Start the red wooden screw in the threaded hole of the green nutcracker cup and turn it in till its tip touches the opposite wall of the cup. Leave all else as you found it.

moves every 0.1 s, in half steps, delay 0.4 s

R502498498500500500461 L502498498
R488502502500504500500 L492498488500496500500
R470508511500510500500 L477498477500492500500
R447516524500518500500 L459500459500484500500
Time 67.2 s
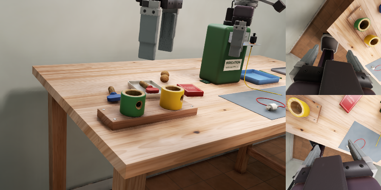C520 R570535457500600500538500593094e584416427 L506526382500600500538500592094e535417344

R427522534500524500500 L440500444500478500500
R415526538500528500500 L432498432500474500500
R411528541500528500500 L432498426500472500500
R413528539500528500500 L438498422500472502500
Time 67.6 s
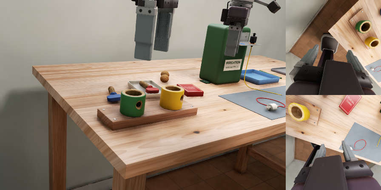C520 R565536458501600499542500591055e582417428 L503526379500600500534500594094e533417343

R415526538500528502500 L442498420500472502500
R415526540502530502500 L446496416498472502500
R413526541502530502500 L447498413498472500500
R413530541500530502500 L456498423498476500500
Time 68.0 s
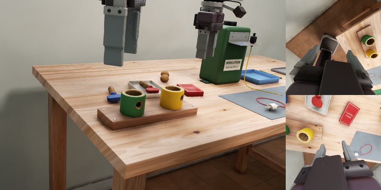C520 R548543467502600498559500581055e572426434 L489526365501600501516499599094e526417336

R413534541500528500500 L468498441500482502500
R419544538500528500500 L481498463498490502500
R429556534502528502500
R443560528502524502500 L500498496498498500500
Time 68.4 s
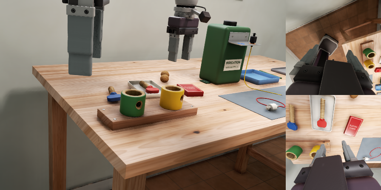C520 R530549475502600498575500566055e561439439 L477526348501600501496499600094e520417327

R457552521502520502500
R474534513502512502500
Re494522504
hold
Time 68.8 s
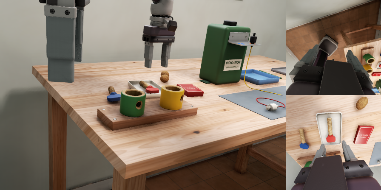C520 R513559483503600497587499550055e552459443 L474526342500600500490500599094e518417322

hold
hold
hold
hold
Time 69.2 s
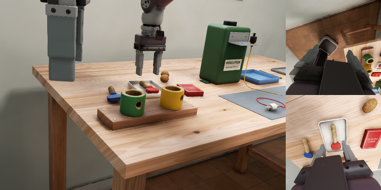C520 R509565486502600497590499544055e549473444 L474526342500600500489500599094e518417323

hold
R502496496 L502498496
R504494494 L504498494
hold
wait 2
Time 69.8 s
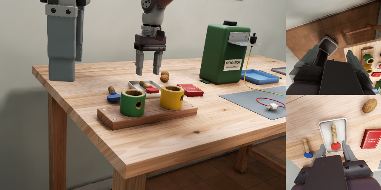C520 R509565486502600497590499544055e549472444 L474526342500600500489500599094e518417323

R504500496500502500500
R512514486500504502500
R519530473500506502500
R523546467
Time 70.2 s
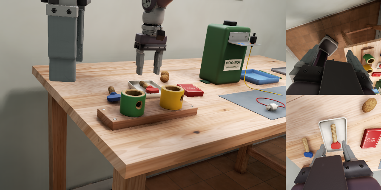C520 R509565485502600498590500544055e549470444 L474526342500600500489500599094e518417322

R523556469500504500500
R515552480500504500500 L500498498
R506538492
R500520498
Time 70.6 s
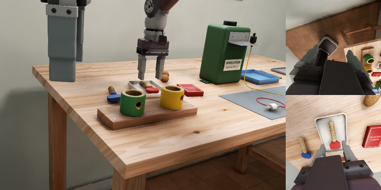C520 R511569482501600497591500541055e549469444 L474526342500600500489500599094e518417322

hold
R502498498
hold
hold
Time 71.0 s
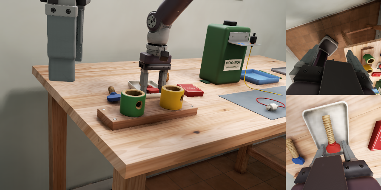C520 R514579479501600497592500539055e549475443 L474526342500600500489500599094e518417322

hold
R502498498500500500460
R502498498500500500460
R502498498500500500460
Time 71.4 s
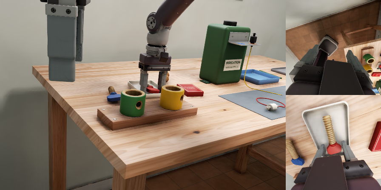C520 R514580479501600497592500540055e549476443 L474526342500600500489500599094e518417322

R502498498500500500490
R502498498500500500490
R502498498500500500490
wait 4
R502474498
R502446496
R504416490502498498500
R507402478504498494500
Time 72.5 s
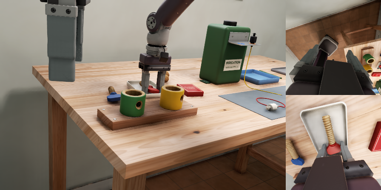C520 R514580479501600497592500540045e549476443 L474526342500600500489500599094e518417322

R509396466506496490500
R513408450506496486500
R516436428507494482500
R519464409511494478500
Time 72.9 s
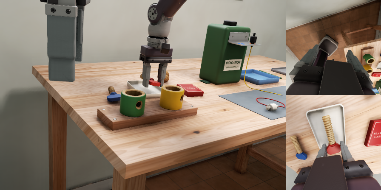C520 R514571478501600498592500540045e550466442 L474526342500600500489500599094e518417322

R523484397511492476500
R523492393511492476500
R523494393511492478500
R525496393511494480500
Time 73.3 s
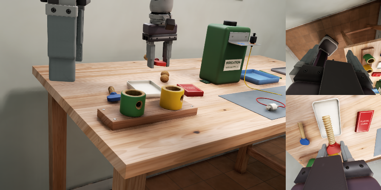C520 R516553469510599504590490543044e548446434 L474526342500600500489500599094e518417322

R525496393511494478500
R523496397511494478500
R519494411509494482500
R516496432506496488500
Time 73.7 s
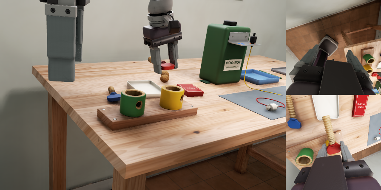C520 R521551448525596514584472546044e543440420 L474526341500600500489500599094e518417322

R509498464502498492500
R506500488
R504500498500500500500
hold
